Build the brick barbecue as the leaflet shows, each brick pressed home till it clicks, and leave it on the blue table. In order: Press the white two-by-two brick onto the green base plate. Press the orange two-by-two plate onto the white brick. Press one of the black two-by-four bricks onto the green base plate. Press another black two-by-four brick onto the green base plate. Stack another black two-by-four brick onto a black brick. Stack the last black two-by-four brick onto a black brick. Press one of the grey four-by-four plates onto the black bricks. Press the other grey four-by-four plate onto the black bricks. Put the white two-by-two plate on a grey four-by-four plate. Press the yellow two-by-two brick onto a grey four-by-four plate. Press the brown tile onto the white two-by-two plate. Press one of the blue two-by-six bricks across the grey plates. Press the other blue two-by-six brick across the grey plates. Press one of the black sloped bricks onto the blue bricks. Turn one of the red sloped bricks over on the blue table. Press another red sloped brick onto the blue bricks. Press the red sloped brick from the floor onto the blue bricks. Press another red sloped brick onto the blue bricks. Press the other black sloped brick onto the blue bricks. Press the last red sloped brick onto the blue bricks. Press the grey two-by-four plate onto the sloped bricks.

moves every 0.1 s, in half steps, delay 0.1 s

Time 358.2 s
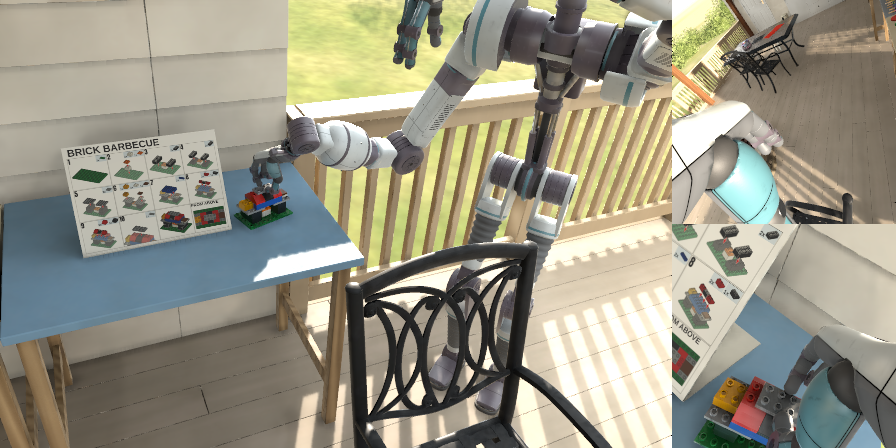C533 R457732644490599493435499576013t525534633i526580635m509555579e566717694 L541579529500600500554500584119t521514652i530370654m506370654e664556521

R499506501t500502499i501497499
R499504501t500499500i500501500
hold
Rt500498500
R500504500i500502500
R500502500t500498500i499502500
R500492500
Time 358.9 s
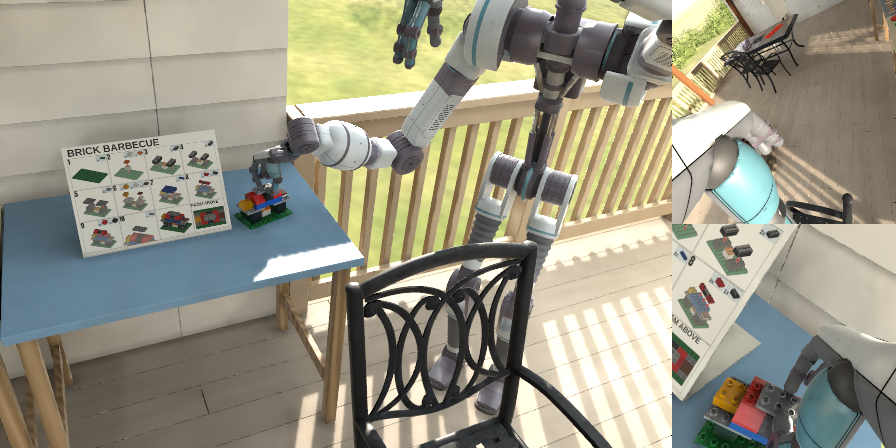C533 R456732644490599493435499576016t525532633i526581635m509555579e566717694 L541579529500600500554500584119t521514652i530370654m506370654e664556521

R500480500
R500476500t500501500i500502500m500499505e489494505
R500480500t499502500m500499508
R500488500i500501500m500499509
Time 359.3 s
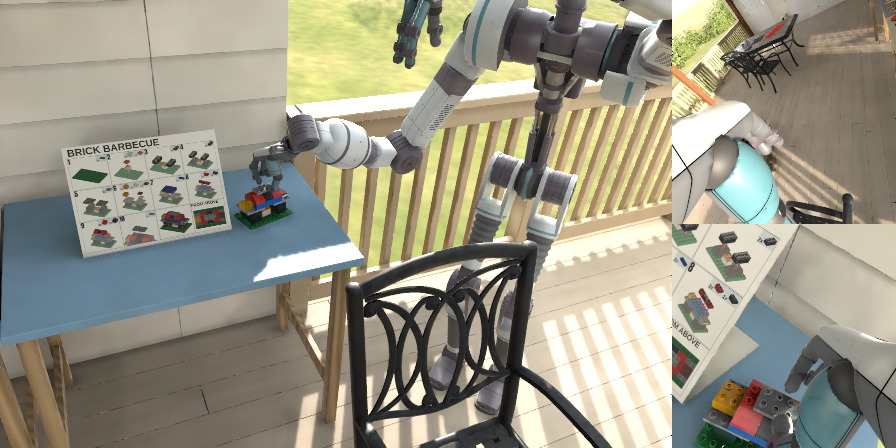C533 R457729644490599493435499576017t525531633i526583635m509555580e565717694 L541579529500600500554500584119t521514652i530370654m506370654e664556522

Rm500500507
Rm500500505
Rm500501503
Rt500502500i500498500m500500502
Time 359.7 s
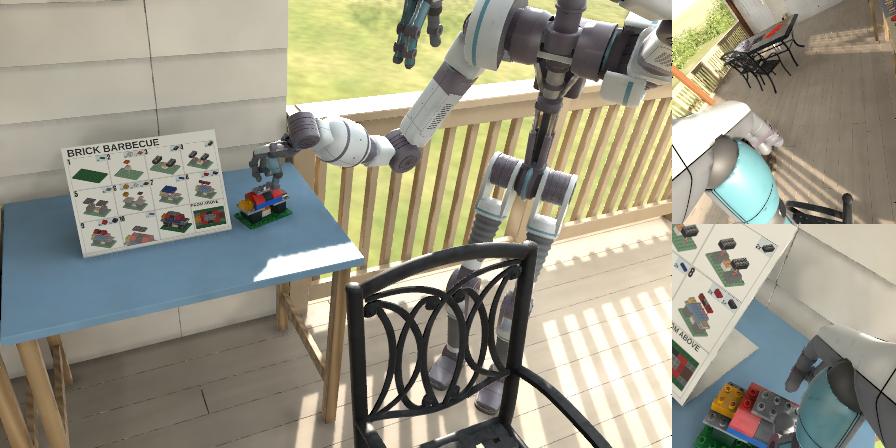C533 R457728644490599493435499576016t524532633i526584635m509554591e564716694 L541579529500600500554500584119t521514652i530370654m506370654e664556522

R500500500504500499500t500505500i501495500
R497500500509500495500
R496500499511500495500i501495500
R496500499513500493500i500495500
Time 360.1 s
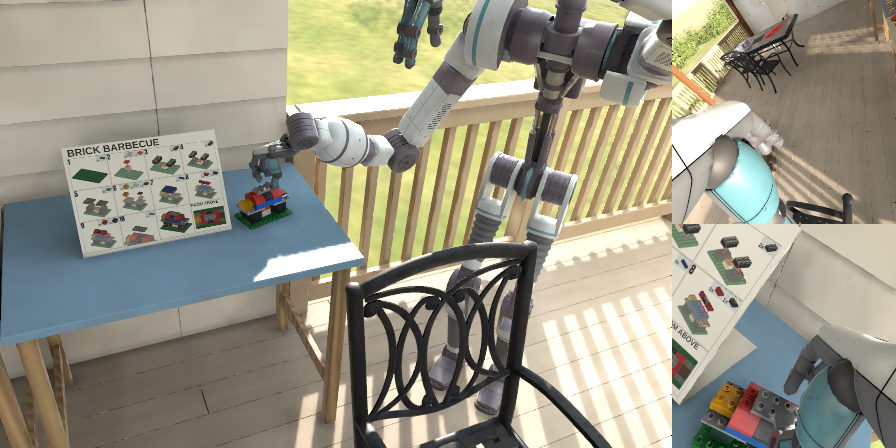C533 R456728645492600497435497576009t524537633i526579635m509554593e563716694 L541579529500600500554500584119t521514652i530370654m506370654e664556522

R500504500511500492500t500501500i500495500
R499504499510500493500t500502500i500495500
R499508499t500503500i501495500
R499514499503500497500t500504500i501495500
